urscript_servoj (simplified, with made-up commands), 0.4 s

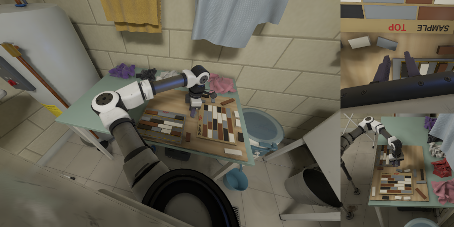R joints -62 94 84 113 84 94 20, 688 43 848, 0 0 -100, -95 -33 0, 32. Torso joints 535. Base. Camera 244 24 1324, 62 20 -76, 31 -95 0
servoj([-1.0884, 1.6392, 1.4686, 1.9790, 1.4644, 1.6406, 0.3408])
rq_move(180)
set_torso([0.535])
set_base([0.000, 0.000, 0.0000])

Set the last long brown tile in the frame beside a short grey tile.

servoj([-0.8192, 1.6592, 1.5029, 1.7351, 1.4756, 1.6234, 0.1850])
set_base([0.000, 0.000, -0.0004])
